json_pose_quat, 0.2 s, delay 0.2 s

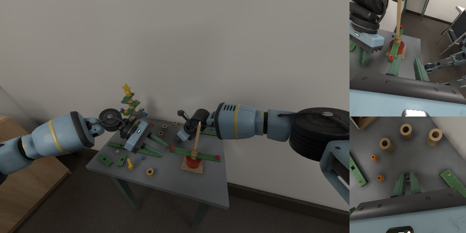R 633 -22 816, 30 40 -87, 79 -61 -1, 14. L 481 48 927, -21 -84 -50, -97 25 0, 34. Base. Head 0 38. Camera 209 0 1299, 79 0 -62, 0 -100 0
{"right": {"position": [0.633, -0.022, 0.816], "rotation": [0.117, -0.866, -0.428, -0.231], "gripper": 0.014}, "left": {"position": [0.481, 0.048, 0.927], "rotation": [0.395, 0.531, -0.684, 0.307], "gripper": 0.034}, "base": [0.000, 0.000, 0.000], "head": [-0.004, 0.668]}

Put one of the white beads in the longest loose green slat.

{"right": {"position": [0.634, -0.031, 0.831], "rotation": [0.112, -0.874, -0.411, -0.233], "gripper": 0.000}}
